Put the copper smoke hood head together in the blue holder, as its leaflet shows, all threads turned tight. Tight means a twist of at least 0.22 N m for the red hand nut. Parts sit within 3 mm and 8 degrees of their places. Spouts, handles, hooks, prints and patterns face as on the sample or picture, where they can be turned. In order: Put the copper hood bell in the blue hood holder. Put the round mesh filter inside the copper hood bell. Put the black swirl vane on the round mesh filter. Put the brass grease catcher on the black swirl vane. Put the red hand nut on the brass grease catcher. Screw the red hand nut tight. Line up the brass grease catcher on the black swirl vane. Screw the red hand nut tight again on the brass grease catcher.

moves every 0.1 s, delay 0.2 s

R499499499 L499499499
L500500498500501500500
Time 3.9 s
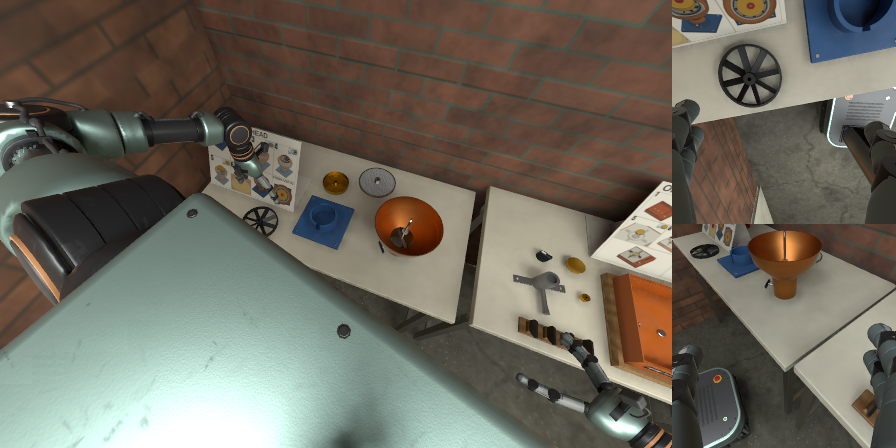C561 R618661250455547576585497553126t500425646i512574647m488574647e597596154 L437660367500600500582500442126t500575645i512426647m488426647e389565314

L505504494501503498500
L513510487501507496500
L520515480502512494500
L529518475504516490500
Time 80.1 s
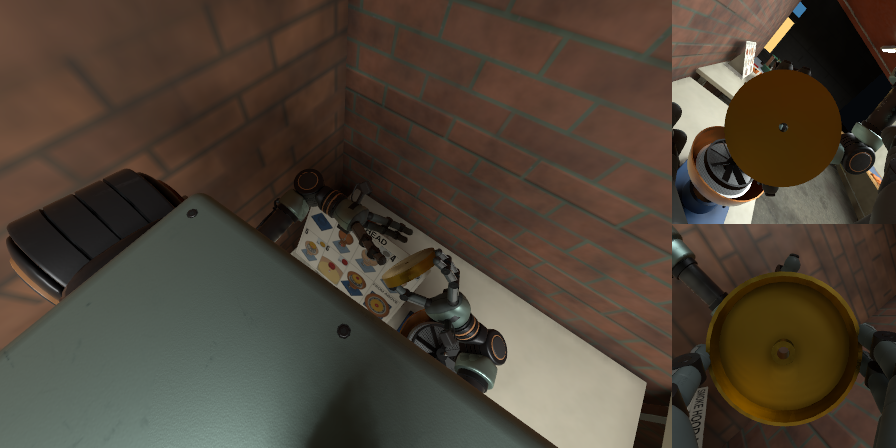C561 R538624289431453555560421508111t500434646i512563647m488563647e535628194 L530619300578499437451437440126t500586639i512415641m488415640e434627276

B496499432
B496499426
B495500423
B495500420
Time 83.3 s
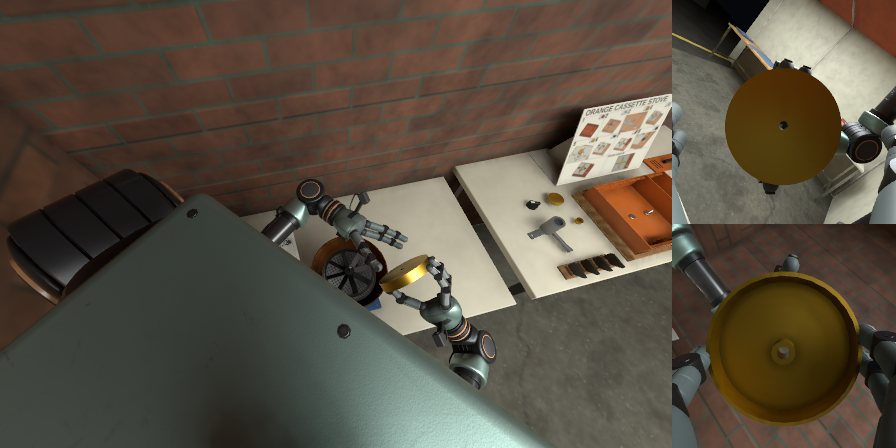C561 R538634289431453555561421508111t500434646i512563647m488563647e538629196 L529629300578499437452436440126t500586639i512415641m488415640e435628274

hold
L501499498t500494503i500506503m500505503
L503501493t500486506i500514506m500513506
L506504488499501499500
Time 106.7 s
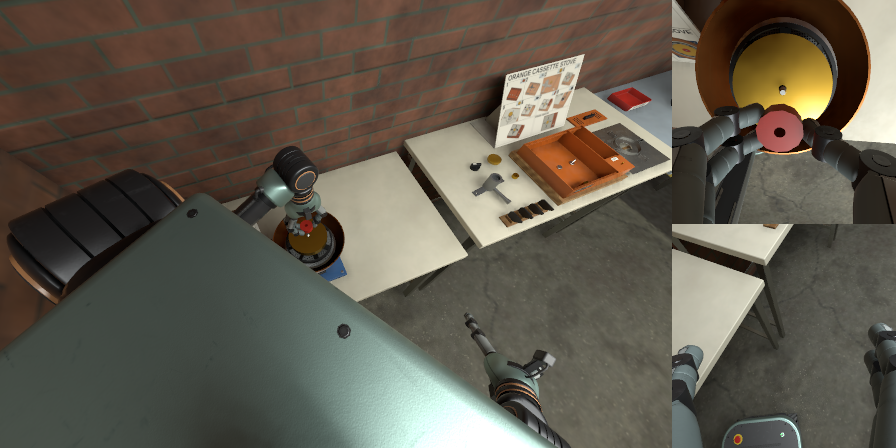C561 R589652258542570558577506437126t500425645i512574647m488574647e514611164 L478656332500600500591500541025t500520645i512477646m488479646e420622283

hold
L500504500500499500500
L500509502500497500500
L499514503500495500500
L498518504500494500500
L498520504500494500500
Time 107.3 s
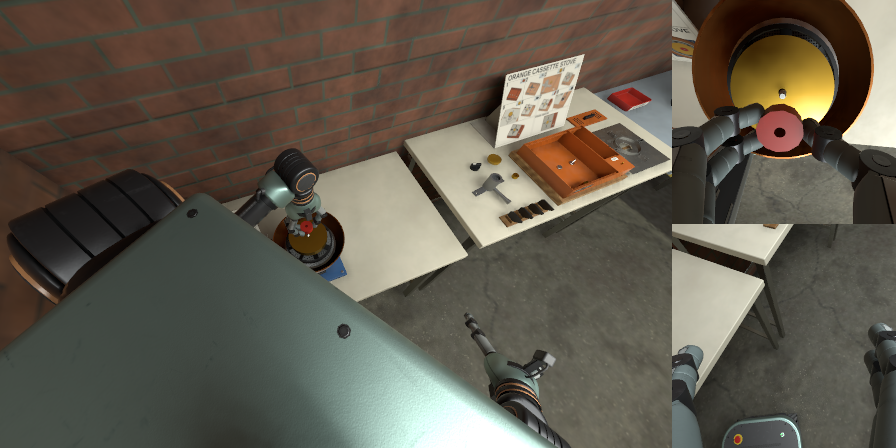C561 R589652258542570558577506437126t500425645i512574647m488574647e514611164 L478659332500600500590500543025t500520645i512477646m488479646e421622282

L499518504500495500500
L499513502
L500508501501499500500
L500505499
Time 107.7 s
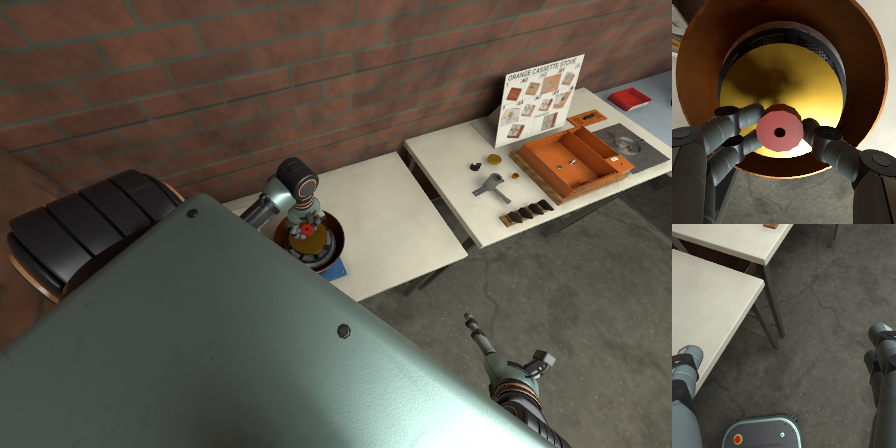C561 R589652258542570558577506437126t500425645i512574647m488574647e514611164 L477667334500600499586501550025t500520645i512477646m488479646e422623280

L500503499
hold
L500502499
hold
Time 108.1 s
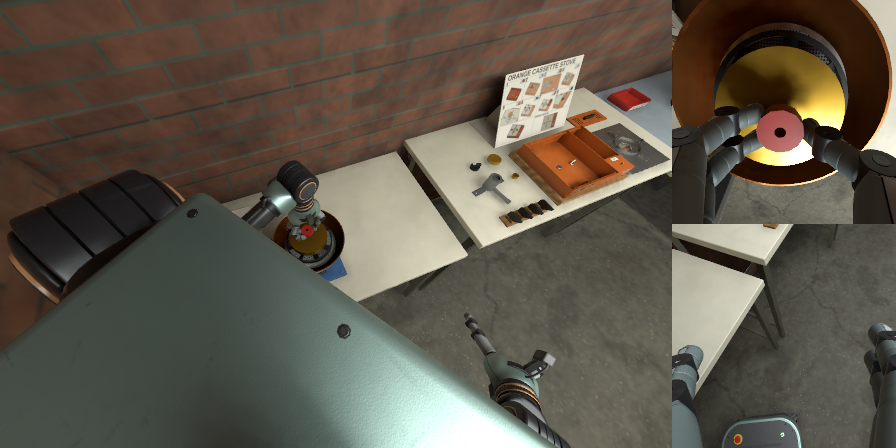C561 R589652259542570558577506437126t500425645i512574647m488574647e514611164 L477669335500600500586500551024t500520645i512477646m488479646e422623279

hold
L500496498500501500500
L501490497500502500500
L503483495500504500500
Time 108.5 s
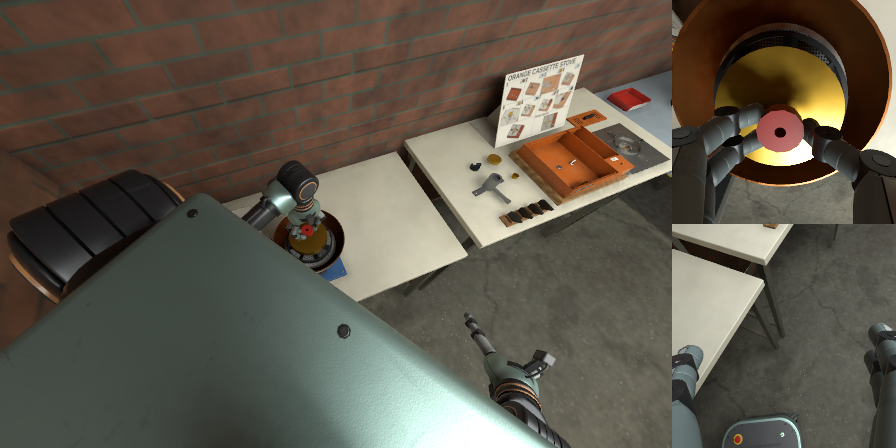C561 R589652258542570558577506437126t500425645i512574647m488574647e514611164 L477668335500600500586500551024t500520645i512477646m488479646e422623279

L503480493500504500500
L503484493500503500500
L502492496
hold
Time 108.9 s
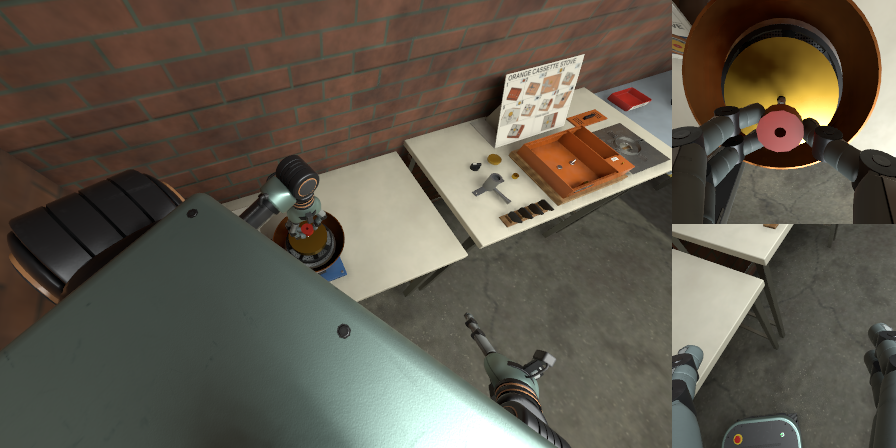C561 R589652258542570558577506437126t500425645i512574647m488574647e514611163 L478662332500600501589500546024t500520645i512477646m488479646e422623280

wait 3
L500499499
hold
hold
L499504500500499500500
L498509502500498500500
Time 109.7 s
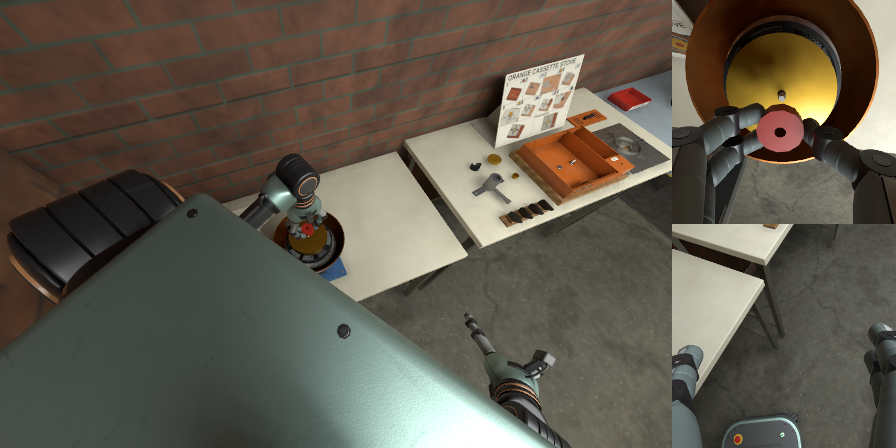C561 R589652258542570558577506437126t500425645i512574647m488574647e514611164 L479661332500600500589500546024t500520645i512477646m488479646e422623280

L497514504500497499500
L497515504500496499500
L498512503500497500500
L499508501
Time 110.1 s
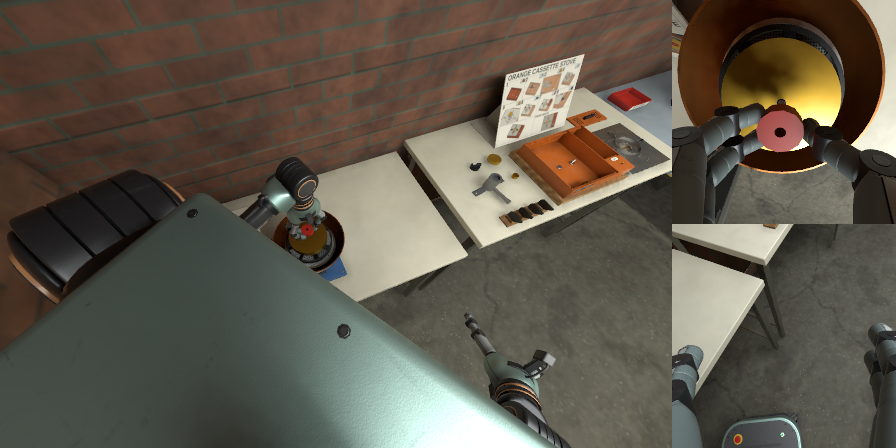C561 R589652258541570558577506437126t500425645i512574647m488574647e514611164 L478666333500600500587500549024t500520645i512477646m488479646e421622280

L500505499
L500504498
L500502499
hold
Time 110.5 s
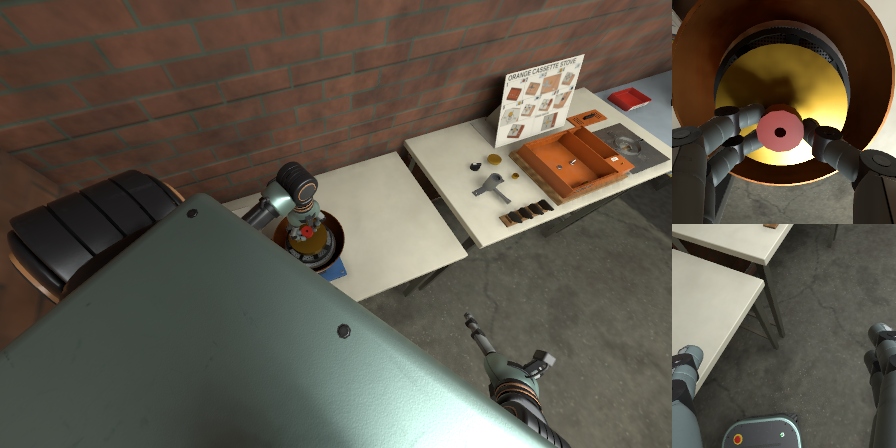C561 R589652258542570558577506437126t500425645i512574647m488574647e514611164 L477669334500600500586500551024t500520645i512477646m488479646e421623279

hold
L500500499500505500500
L500501499500511500500
L500501498500522500500t500480492
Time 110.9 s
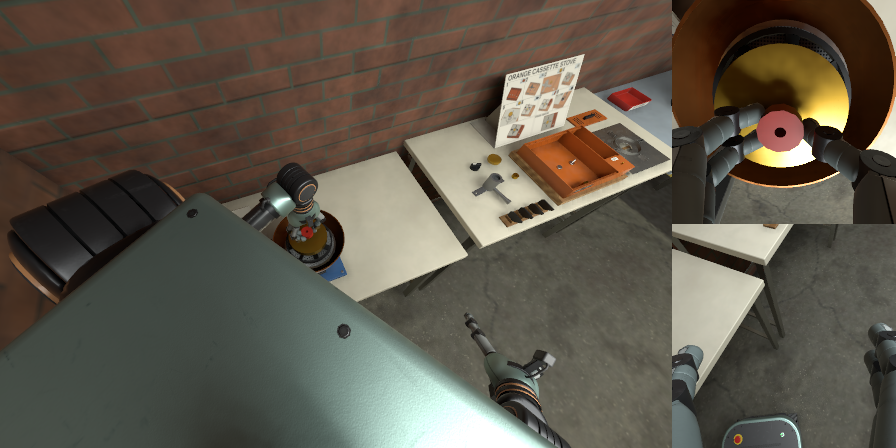C561 R589652258542570558577506437126t500425645i512574647m488574647e514611163 L477670334500600500587500550024t500520645i512477646m488479646e422623278

L500501498500533500500
L500501498500544500500
L500502498500552500500
L500502498500556500500
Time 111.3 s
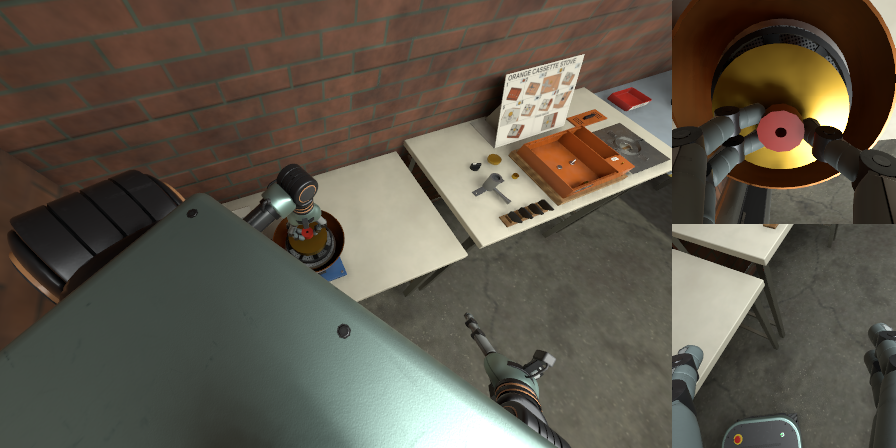C561 R589652258541570558577506437126t500425645i512574647m488574647e514611163 L477670334500600500599500513024t500520645i512478646m488480646e422623278

L500502498500558500500
L500502498500559500500
L499501498500559500500
L499502498500560500500
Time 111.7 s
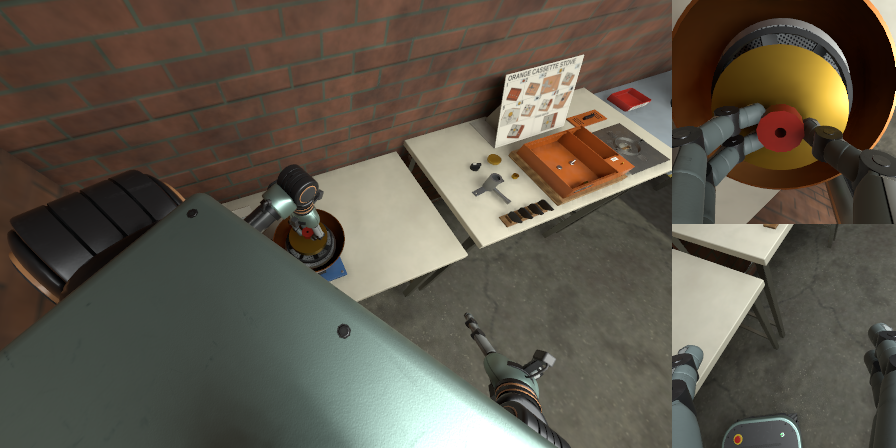C561 R589652258542570558577506437126t500425645i512574647m488574647e514611164 L477671334500600500576500435024t500520645i512477646m488479646e422623278

L499502498500560500500
L499501499499559500500
L499502499499559500500
L500502499500559500500
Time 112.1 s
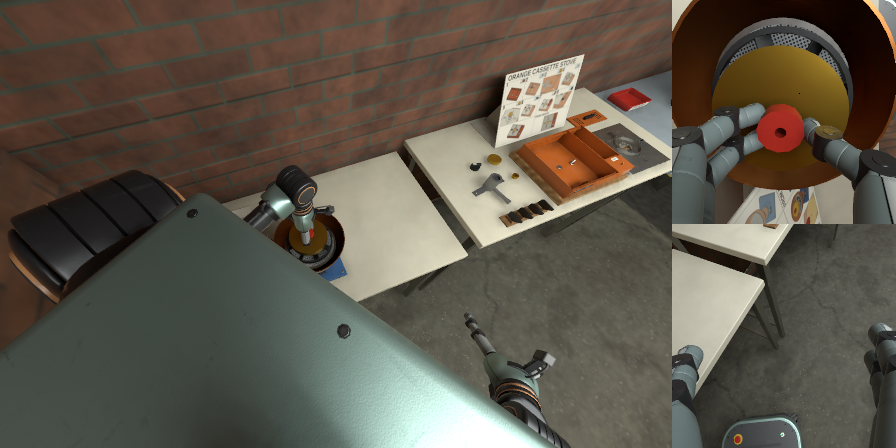C561 R589652258542570558577506437126t500425645i512574647m488574647e514611164 L477671333500600501498501400024t500520645i512477646m488479646e421623277

L500501499500560500500
L500502499499558500500
L500502499499558500500
L500502499500559500500
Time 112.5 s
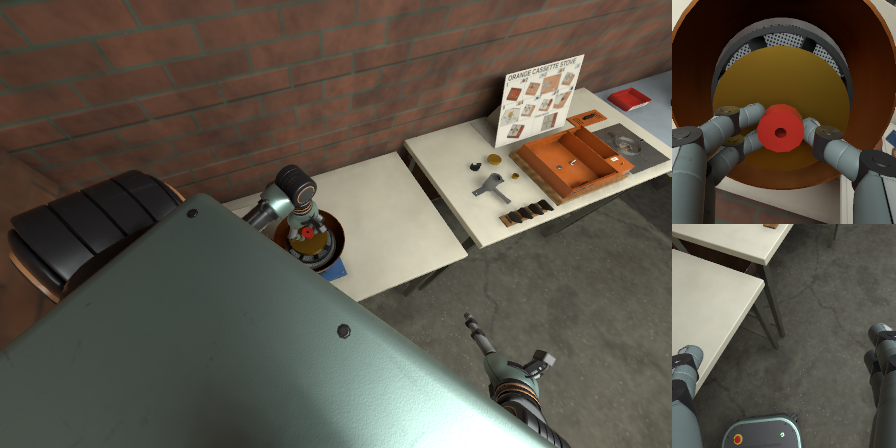C561 R589652258542570558577506437126t500425645i512574647m488574647e514611164 L476671334500600500422500437024t500520645i512478646m488479646e421622278

L500502499500557500500
L500502499500556500500
L500502499500555500500
L500502499500556500500
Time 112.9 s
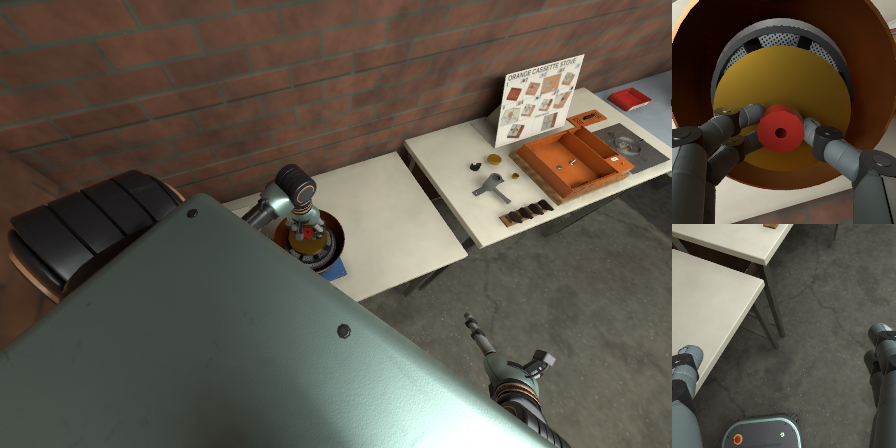C561 R589652258542570558577506437126t500425645i512574647m488574647e514611164 L476671334500600500402500518024t500520645i512478646m488480646e420622278

L500502499500556500500
L500502499500557501500
L500502498500557501500
L500501498500555500500
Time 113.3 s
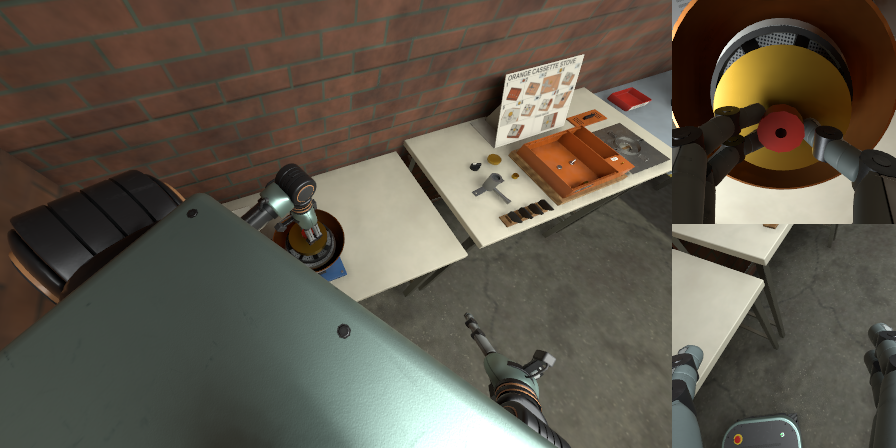C561 R589652258542570558577506437126t500425645i512574647m488574647e514611164 L476671334501600500448500585024t500521645i512478646m488480646e420622279

L500502498499556500500
L500502498500552500500
L500501498500544500500
L500502498500531500500
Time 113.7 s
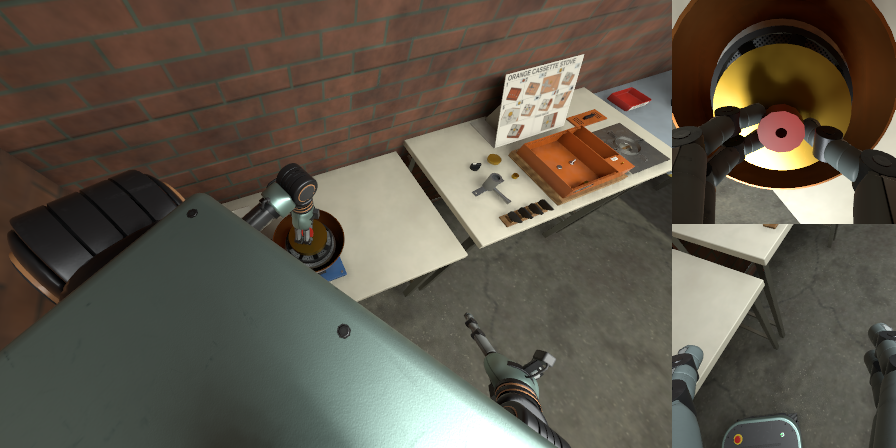C561 R589652258541570558577506437126t500425645i512574647m488574647e514611164 L477671334500600500527500596024t500521645i512478646m488480646e421623279

L500502499500516500500
hold
hold
L500499500500500500500
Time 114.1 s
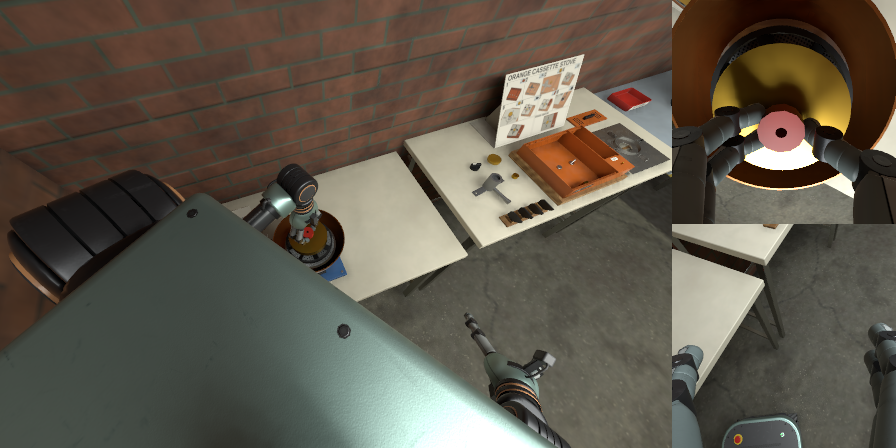C561 R589652258542570558577506437126t500425645i512574647m488574647e514611164 L477671334500600500561500579024t500521645i512478646m488480646e422623278

hold
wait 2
L500500499500498500500t500481493i500516495m500514495
L500501499500495500500t500491497i500507498m500506498
L499501499500489500500t500501500i500499500m500499500
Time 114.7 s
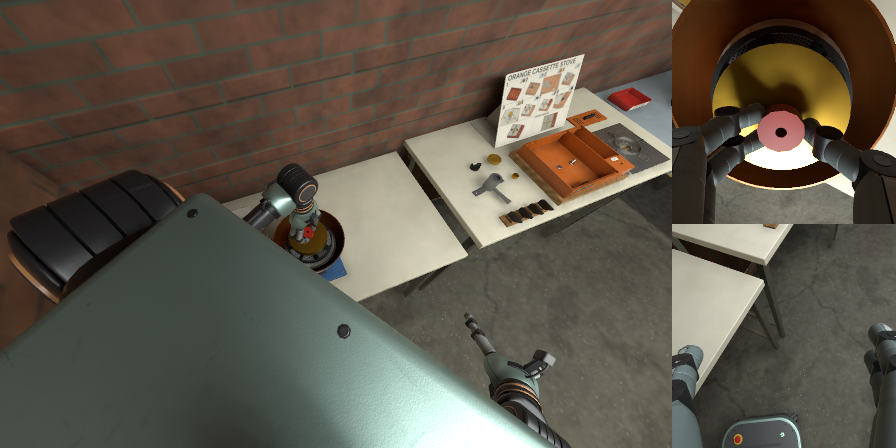C561 R589652258542570558577506437126t500425645i512574647m488574647e514611164 L477671334500600500561500579024t500521645i512478646m488480646e422623278

L499500499500482500500t500502500i500498500m500498500
L499500499500471500500t500502500i500497500m500497500
L499500499499459500500t500503500i500496500m500497500
L498499500499451500500t500506499i500496500m500495500
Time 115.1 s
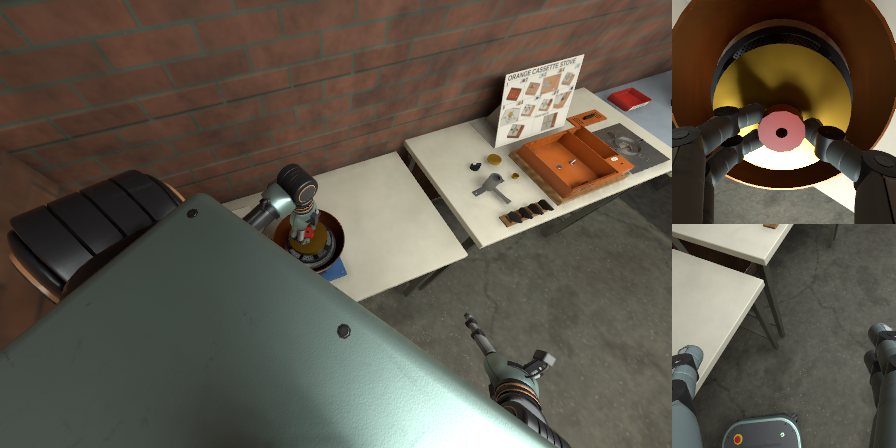C561 R589652258542570558577506437126t500425645i512574647m488574647e514611164 L477671334501600500548500588028t500523646i512476646m488478646e422623278

L498499500500445500500t500506499i500498500
L499499499500442500500t500503500
L500499498500443501500
L500499498500442501500
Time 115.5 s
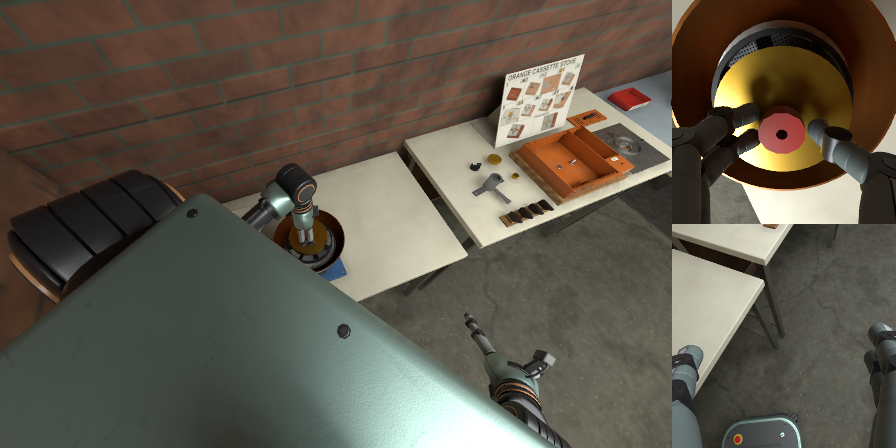C561 R589652258542570558577506437126t500425645i512574647m488574647e514611163 L477671334501600500479500598039t500529645i512472646m488473646e421622278

L500499499500441500500
L499499499500442500500i500499501
L499499498500442500500
L500500498500442500500
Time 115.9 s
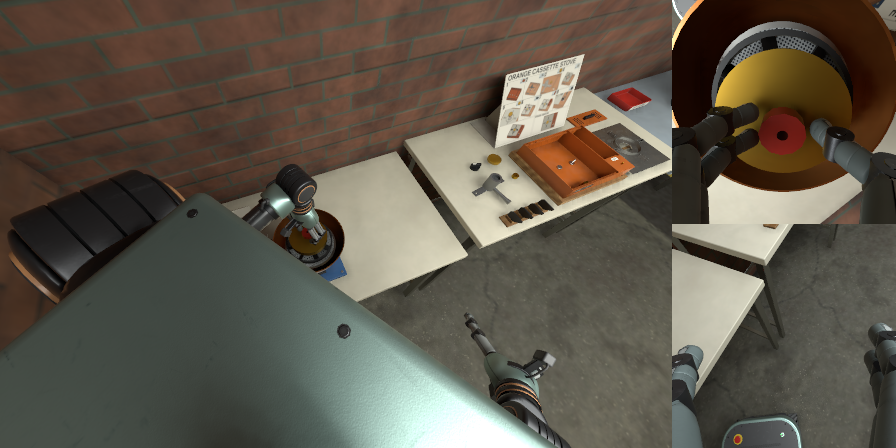C561 R589652258542570558577506437126t500425645i512574647m488574647e514611164 L476671334500600500413500549040t500530646i512472646m488472646e421622278

L501500498500442500500
L501499498500442500500
L501499498500441500500
L501499498500443500500
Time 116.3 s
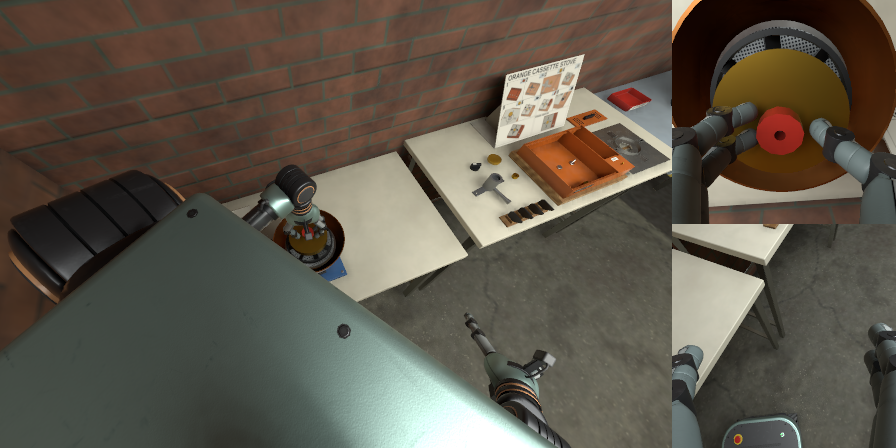C561 R589652258542570558577506437126t500425645i512574647m488574647e514611164 L476671333500600500406500466040t500530646i512471647m488472646e421622278

L501499499500443500500
L501500499500443500500
L501500499500442500500
L501499499500443500500
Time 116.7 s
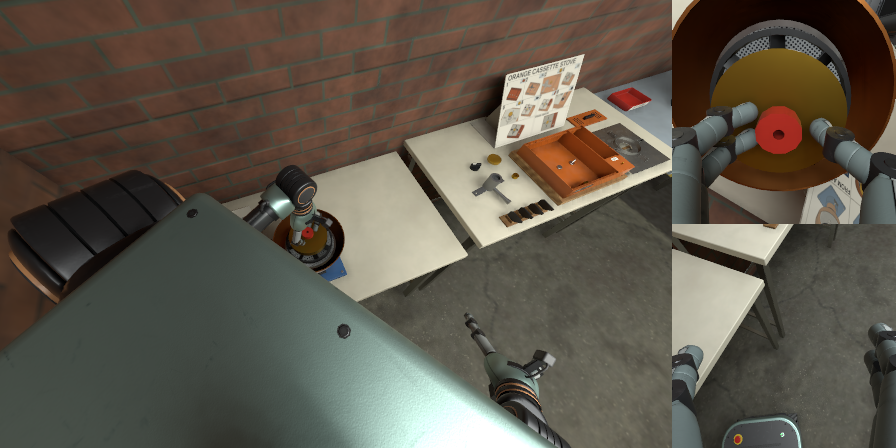C561 R589652258542570558577506437126t500425645i512574647m488574647e514611164 L477671333500600500466500406040t500530646i512471647m488472646e421623277

L501499500500443500500
L502499500500442500500
L501499501500442500500
L501499501500443500500
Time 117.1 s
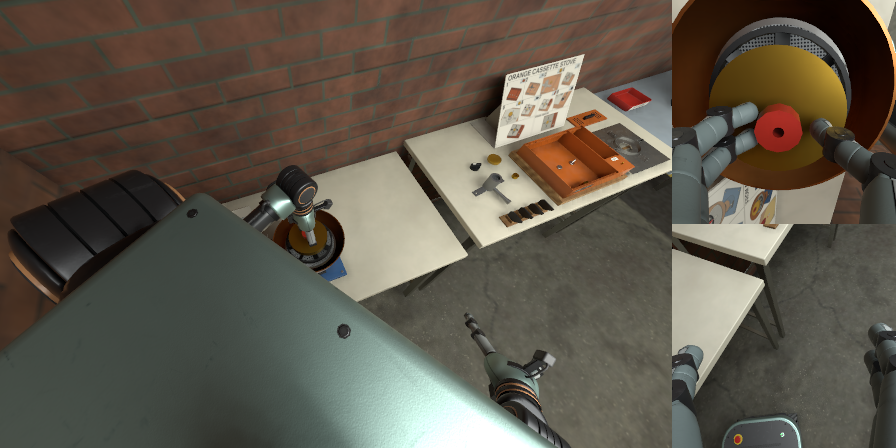C561 R589652258542570558577506437126t500425645i512574647m488574647e514611164 L477671333500600500549500413040t500530646i512471647m488472646e422623277

L500500501500443500500
L500500500500442500500
L500499500500444500500
L500499500500451500500
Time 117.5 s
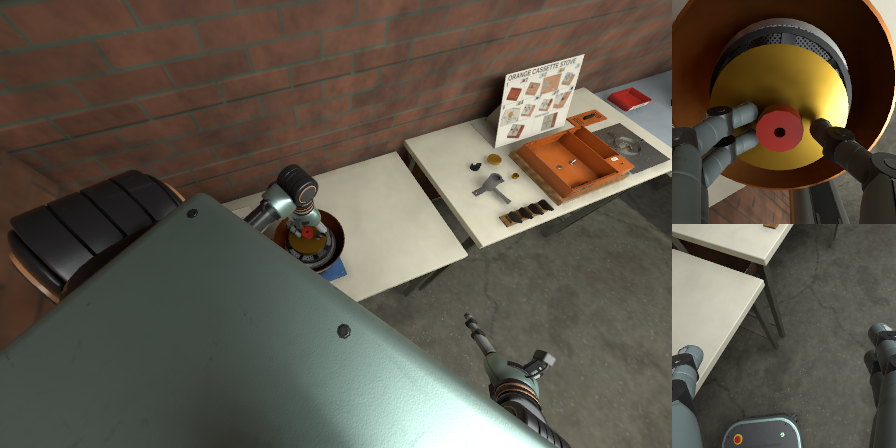C561 R589652258542570558577506437126t500425645i512574647m488574647e514611164 L477671334501600500598499481040t500530646i512471647m488472646e422623278

L500499500500463500500
L500499500500479500500
hold
hold
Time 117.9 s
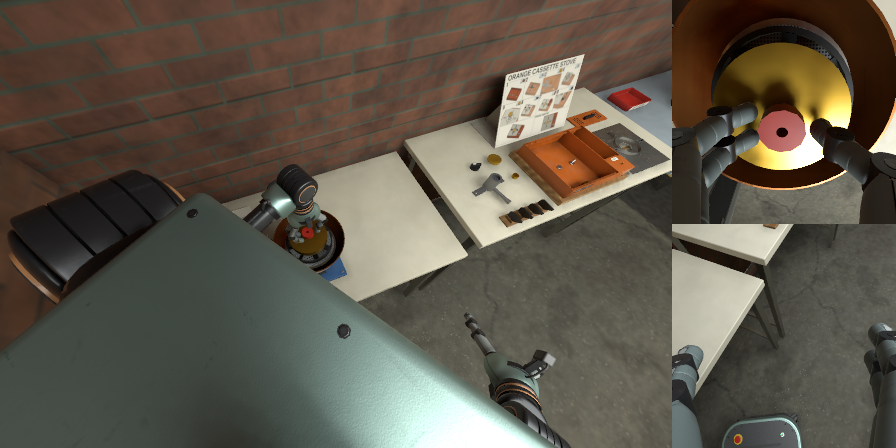C561 R589652258542570558577506437126t500425645i512574647m488574647e514611164 L477671334501600500587499550040t500530646i512471647m488472646e422623278

hold
L500499499500501500500t500491500i500509500m500508501
L500499499500502500500t500488500i500513500m500511501
L500500499500505500500t500488500i500512500m500512500
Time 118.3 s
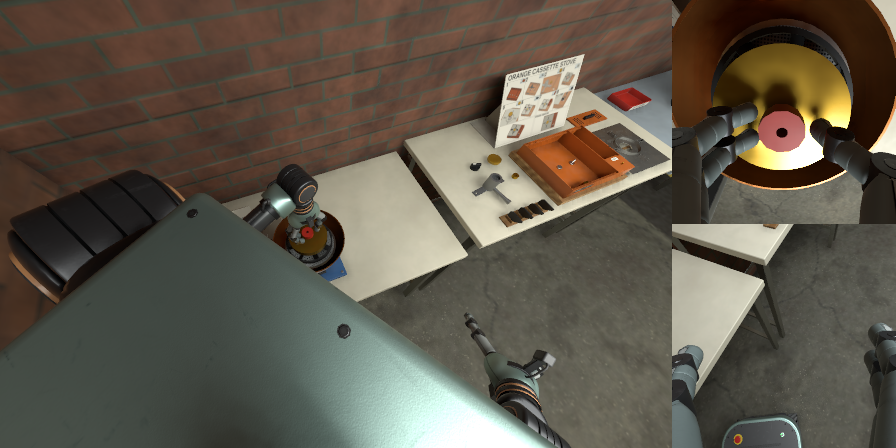C561 R589652258542570558577506437126t500425645i512574647m488574647e514611164 L477671334501600500583499555040t500529646i512472647m488473646e422623278

L501500499500510500500t500495498i500504498m500504498
L501500499500520500500t500487494i500510496m500509496
L501500499500531500500t500479490i500516493m500516493
L501500498500543500500t500479491
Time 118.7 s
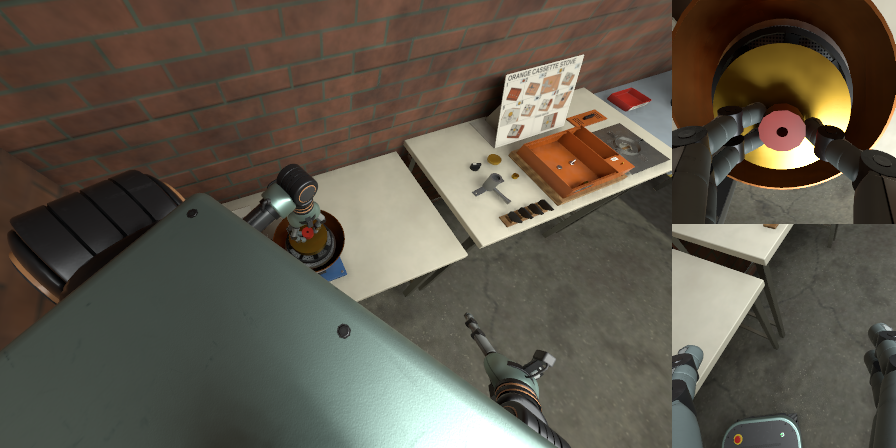C561 R589652258542570558577506437126t500425645i512574647m488574647e514611164 L477671334501600500589499545027t500523646i512478647m488478647e422623278

L501499498500553500500t500478491i500518494m500518494
L500499498500557500500
L500500498501556500500
L500500497501557500500
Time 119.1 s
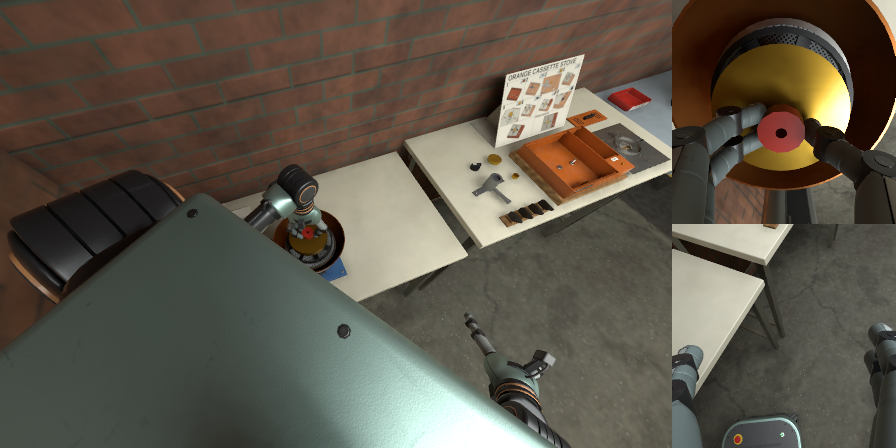C561 R589652258542570558577506437126t500425645i512574647m488574647e514611163 L477671333500600499598500480025t500521645i512479647m488478647e422623278

L500500497500558500500
L499500498499557500500
L499500498499556500500
L499500498500556500500
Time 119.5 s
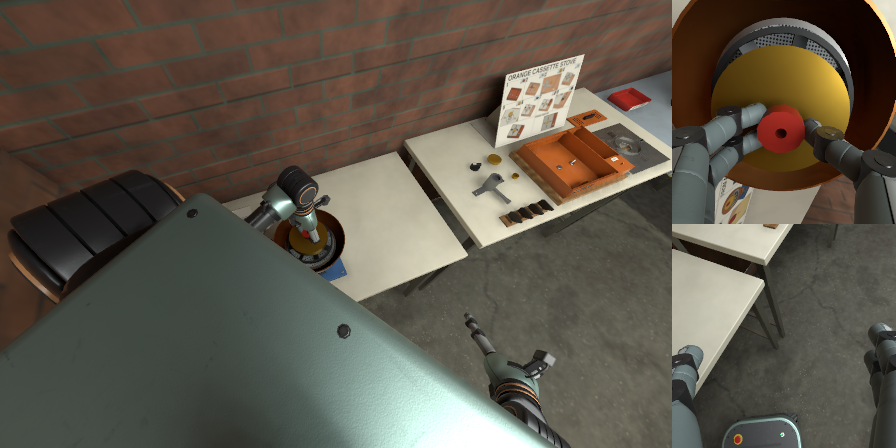C561 R589652258542570558577506437126t500425645i512574647m488574647e514611164 L477671333500600500549500413025t500521645i512479647m488478647e422623277

L499500498500557499500
L499500499500556500500
L499500499500558500500
L499500499499556500500
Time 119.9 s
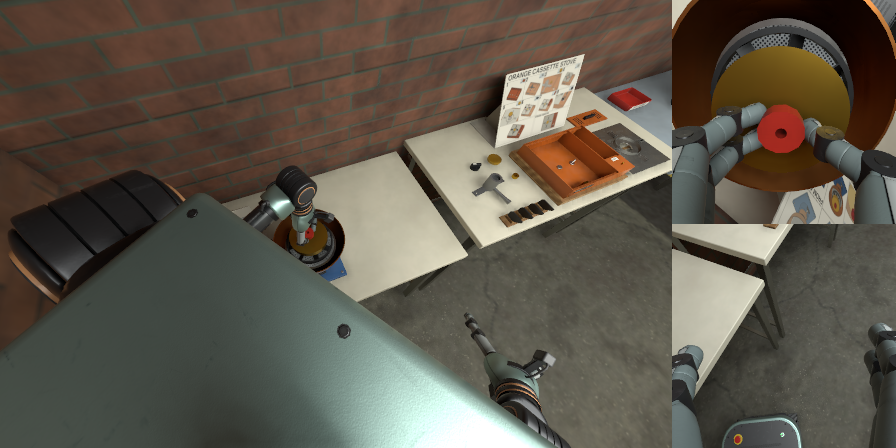C561 R589652258542570558577506437126t500425645i512574647m488574647e514611163 L477671333500600500468500405025t500521645i512479647m488478647e421623277

L499500499500556500500
L499500499500558500500
L499500499500557500500
L500500499500557501500
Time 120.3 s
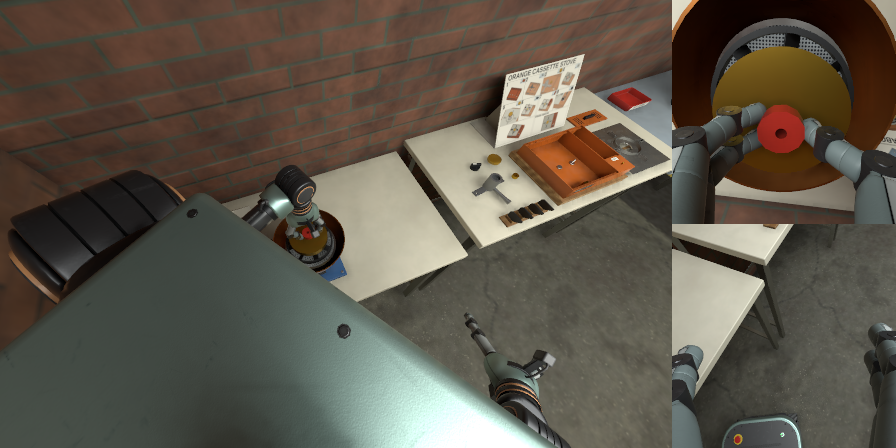C561 R589652258542570558577506437126t500425645i512574647m488574647e514611163 L476671333501600500408501461025t500521645i512479647m488478647e420622278

L500500500500556501500
L500500500500557500500
L500500499500557500500
L500500499500556500500
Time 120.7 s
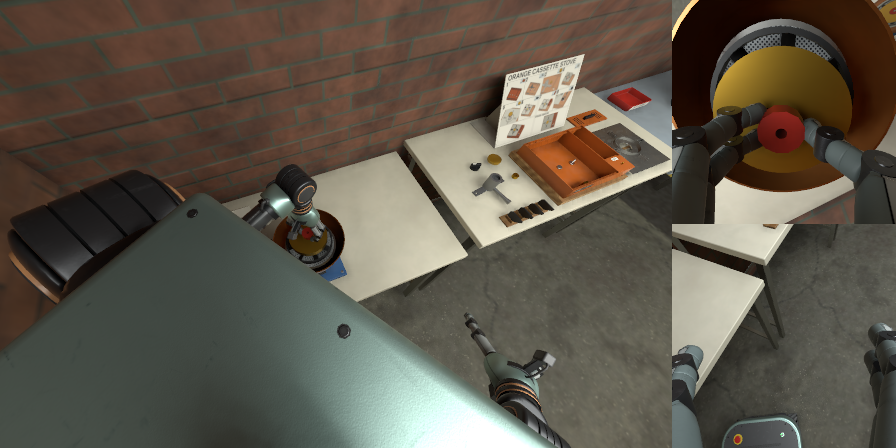C561 R589652258542570558577506437126t500425645i512574647m488574647e514611164 L476671334500600500410500544025t500521645i512479647m488478647e421622278

L500500499500557500500
L501500499500558500500
L501500499501556500500
L501500499501555500500
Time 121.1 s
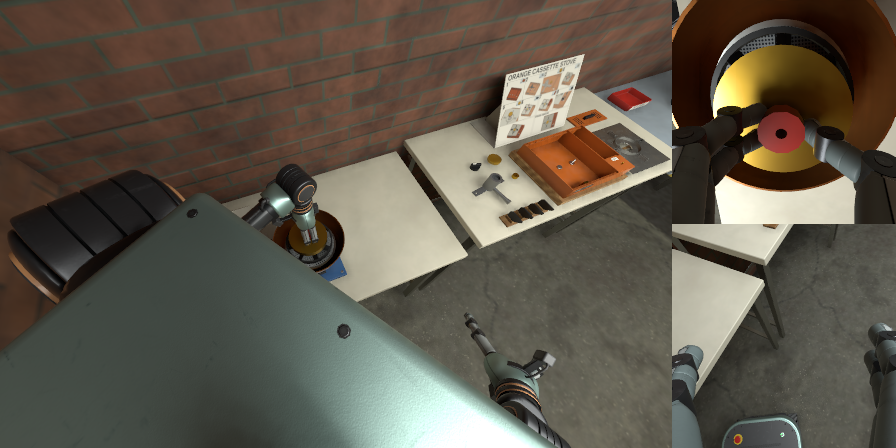C561 R589652258542570558577506437126t500425645i512574647m488574647e514611163 L477671334501600500474501596025t500521645i512479647m488478647e421622278

L500500498500549500500
L500500498500541500500
L500500499500524500500
L500500499500510500500
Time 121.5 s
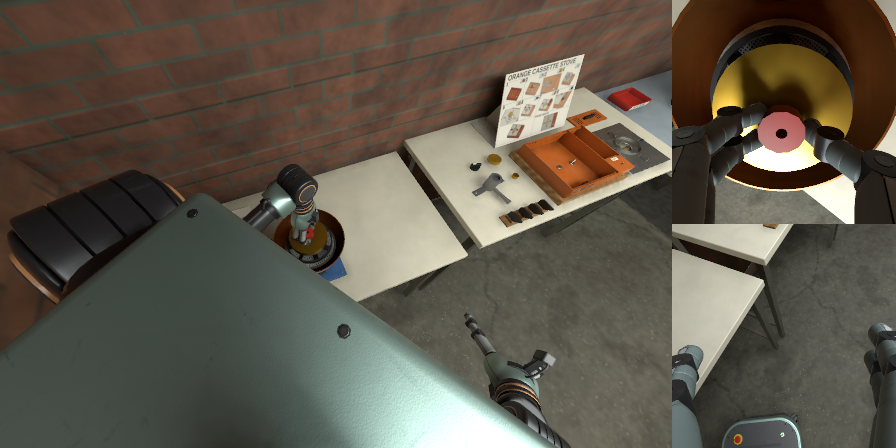C561 R589652258541570558577506437126t500425645i512574647m488574647e514611164 L477671334501600500548500588025t500521645i512479647m488479647e422623278

hold
hold
L499500499501498500500t500481493i500515495m500516495
L499499499500495500500t500492497i500507498m500507498
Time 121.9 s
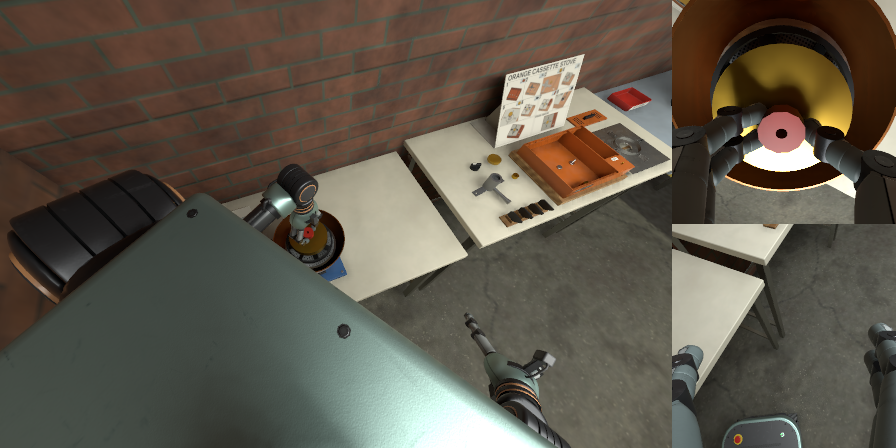C561 R589652258542570558577506437126t500425645i512574647m488574647e514611164 L477671334500600499561500580025t500521645i512479647m488479647e422623278

L499499499500489500500t500501500i500499500m500499500
L499499499500482500500t500501500i500498500m500498500
L499499500500471500500t500502500i500497500m500497500
L499499500500460500500t500503500i500496500m500496500
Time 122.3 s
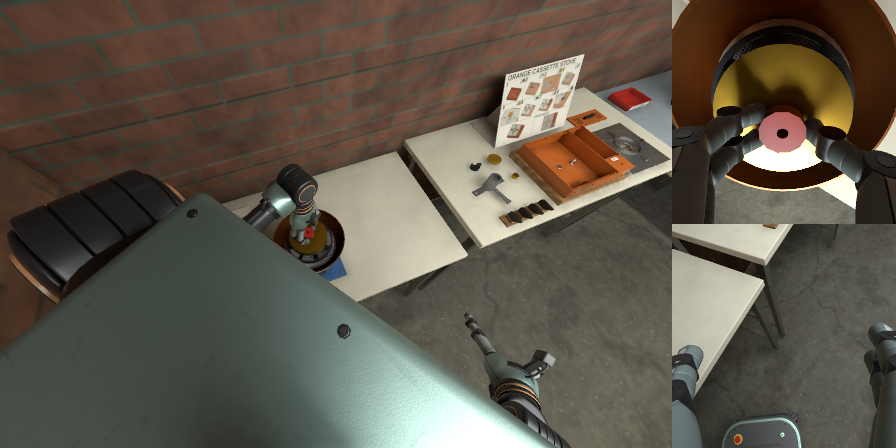C561 R589652258541570558577506437126t500425645i512574647m488574647e514611164 L477671334500600500551500586028t500524645i512478647m488478647e422623278

L500499500500451500500t500505500i500495500m500495500
L500499499500446500500t500504500
L499499499500443500500m500498500
L499499499500442501500
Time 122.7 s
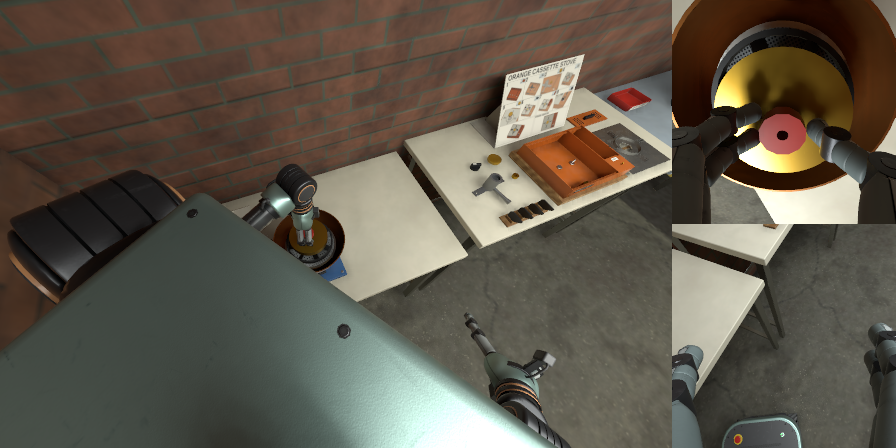C561 R589652258542570558577506437126t500425645i512574647m488574647e514611164 L477671334501600500491500600037t500528645i512474647m488473647e421623278

L499499499500443501500
L500499498500441500500
L500499498500441500500
L500499498500441500500
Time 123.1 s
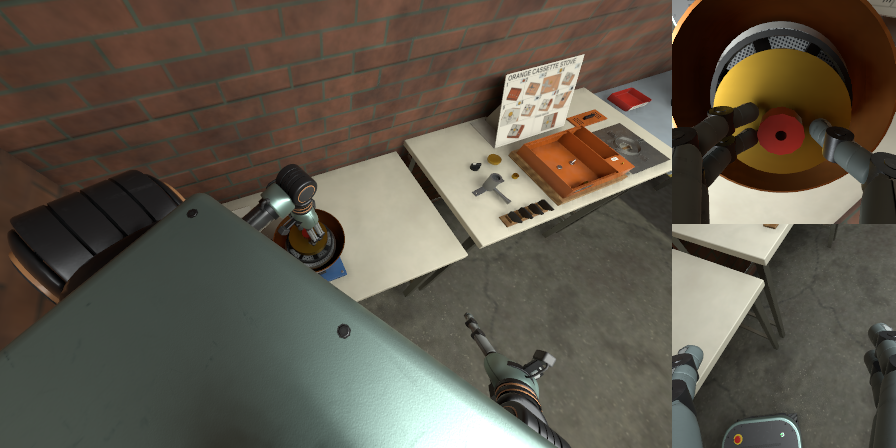C561 R589652258542570558577506437126t500425645i512574647m488574647e514611164 L476671334500600500419500558040t500529645i512472647m488472647e421623278

L500500498500442500500
L500500498500443500500
L500499498500443500500
L501499498500443500500
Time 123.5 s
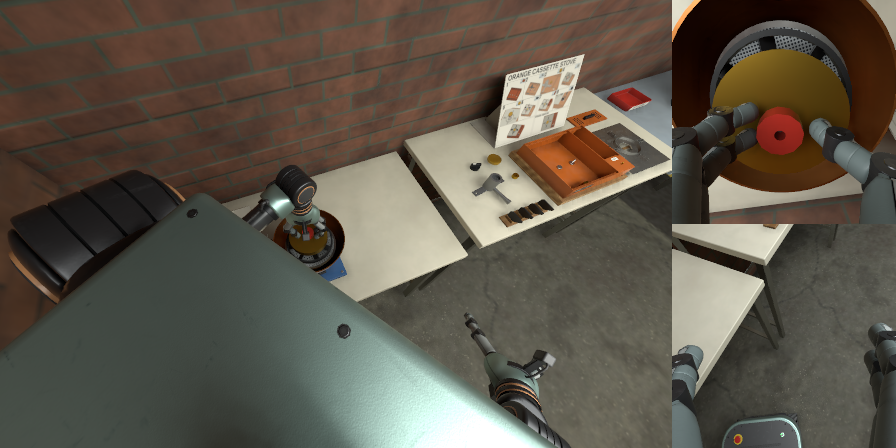C561 R589652258542570558577506437126t500425645i512574647m488574647e514611164 L476671333500600500403500475040t500529645i512472647m488472647e421622278

L501500498500443500500
L501500499500441500500
L501499499500441500500
L501499500500443500500
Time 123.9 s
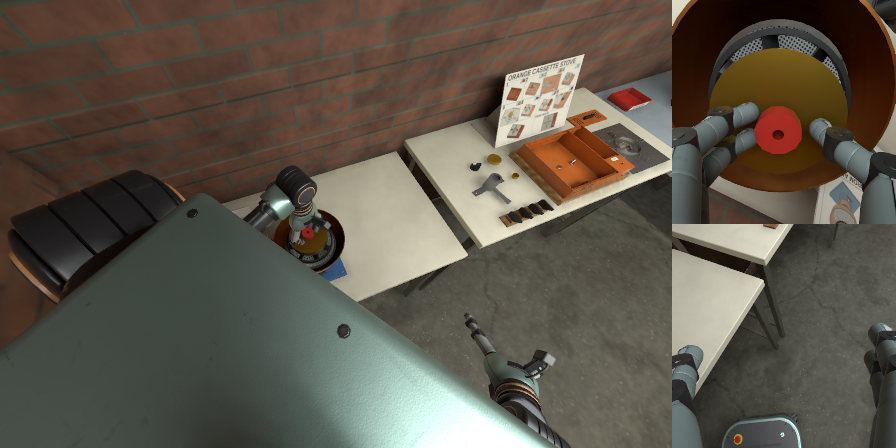C561 R589652258542570558577506437126t500425645i512574647m488574647e514611164 L476671333500600500456500410040t500529645i512472647m488472647e421623277

L501499500500443500500
L502499500500442500500
L502499500500443500500
L501499500500443500500
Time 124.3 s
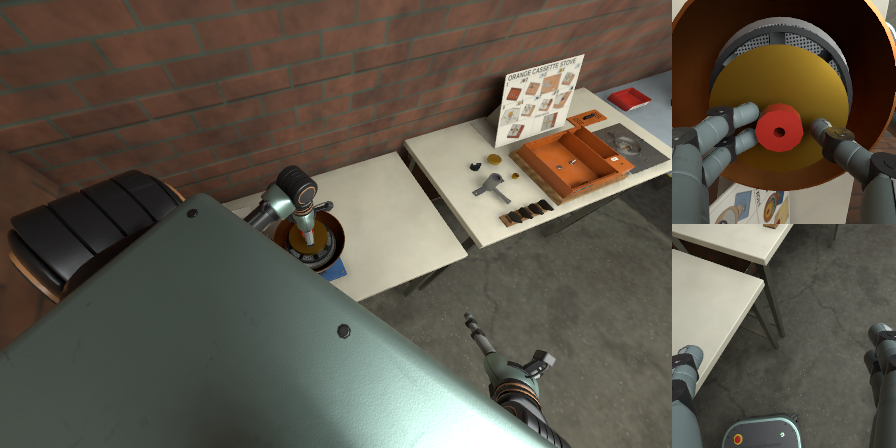C561 R589652258542570558577506437126t500425645i512574647m488574647e514611164 L477671333500600500540500408040t500529645i512472647m488472647e421623277

L500499500500443500500
L500499501500441500500
L500500501500443500500
L500500501500443500500
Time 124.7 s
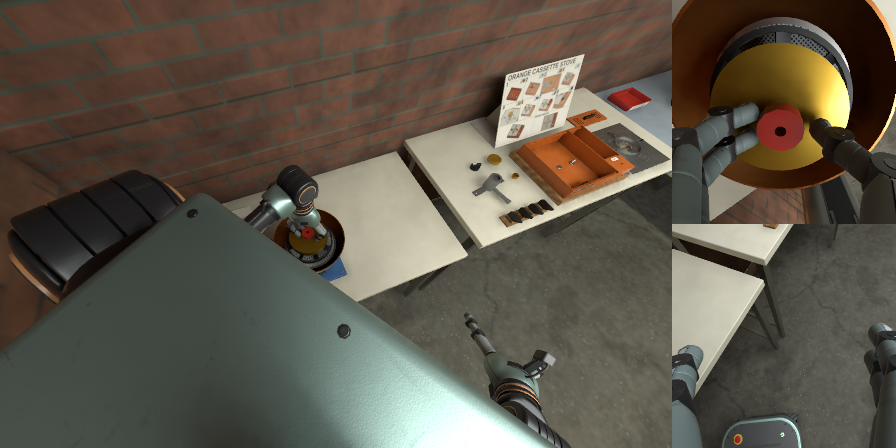C561 R589652258542570558577506437126t500425645i512574647m488574647e514611164 L477671333501600500595499470040t500529645i512472647m488472647e422623277

L500499500500452501500
L500499500500463501500
L501499500500479500500
L500499499500493500500
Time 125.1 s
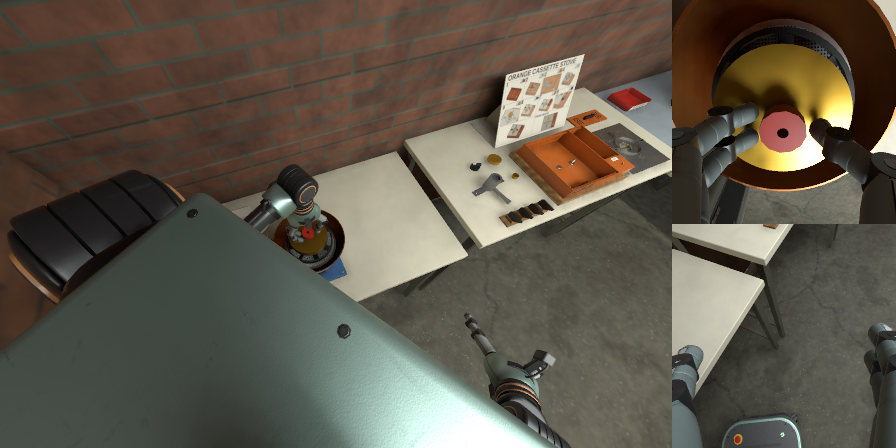C561 R589652258542570558577506437126t500425645i512574647m488574647e514611164 L477671334500600500589500545040t500529645i512472647m488472647e422623278

hold
L500499499500500500500
Lt500496500i500505500m500505500
L500499500500501500500t500488500i500512500m500512500
L500500499500503500500t500488500i500512500m500512500
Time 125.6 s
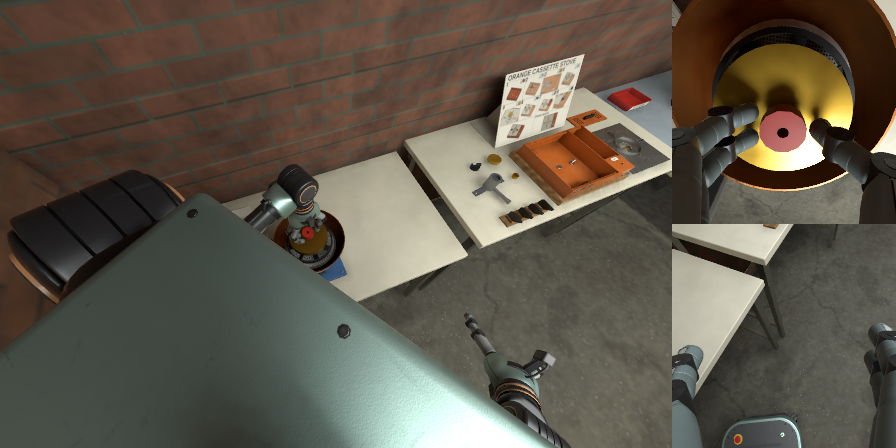C561 R589652258542570558577506437126t500425645i512574647m488574647e514611164 L477671334500600500583500555040t500529645i512472647m488472647e422623278

L500500499500505500500t500498499i500502499m500502499
L500500499500509500500t500492496i500508496m500505497
L501500499500520500500t500483492i500514494m500511495
L501499499500532500500t500485494i500512496m500509497
